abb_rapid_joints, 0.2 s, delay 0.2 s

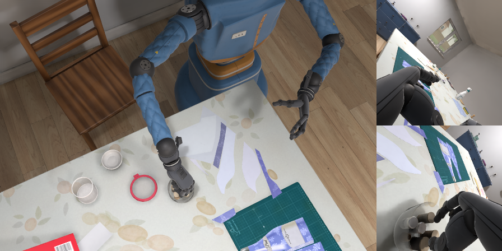R joints -51 117 46 67 111 -38 -37, 662 -578 66, 8 -33 -94, 90 43 -7, 15, tips 17 25 123, 25 69 125, 6 44 75, -13 40 67. L joints 66 15 -56 94 -143 21 -75, 632 -123 202, -4 -100 0, -100 4 0, 96, tips 17 21 117, 30 -111 121, 6 -116 119, -19 -116 116. Torso joints 191. Camera 1107 -733 1640, -39 17 -91, 45 90 -2
T_ROB_R: MoveAbsJ [-51.4,116.6,46.2,67.2,111.0,-37.5,-36.9], vmax, fine, tool0;
T_ROB_R: g_MoveTo 15.2;
T_ROB_R: Set_thumb [16.8,24.6,123.3];
T_ROB_R: Set_index [25.5,68.7,124.9];
T_ROB_R: Set_middle [5.6,43.8,74.8];
T_ROB_R: Set_ring [-13.1,40.1,66.9];
T_ROB_L: MoveAbsJ [66.5,15.5,-56.4,94.1,-143.2,20.8,-74.8], vmax, fine, tool0;
T_ROB_L: g_MoveTo 96.0;
T_ROB_L: Set_thumb [17.4,21.3,116.8];
T_ROB_L: Set_index [29.6,-111.2,121.3];
T_ROB_L: Set_middle [5.6,-115.8,119.3];
T_ROB_L: Set_ring [-18.9,-115.7,115.9];
Set_torso [191.2];

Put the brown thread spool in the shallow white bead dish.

T_ROB_R: MoveAbsJ [-55.4,117.8,50.0,59.8,117.0,-39.5,-45.5], vmax, fine, tool0;
T_ROB_R: g_MoveTo 15.5;
T_ROB_R: Set_thumb [17.1,24.8,123.1];
T_ROB_R: Set_index [25.6,68.7,125.0];
T_ROB_R: Set_middle [5.6,44.3,75.3];
T_ROB_R: Set_ring [-13.1,40.1,67.6];
T_ROB_L: MoveAbsJ [66.4,15.5,-56.4,94.3,-143.2,20.9,-74.8], vmax, fine, tool0;
T_ROB_L: Set_thumb [16.9,22.4,116.2];
T_ROB_L: Set_index [30.3,-115.1,118.1];
T_ROB_L: Set_ring [-18.5,-115.9,115.9];
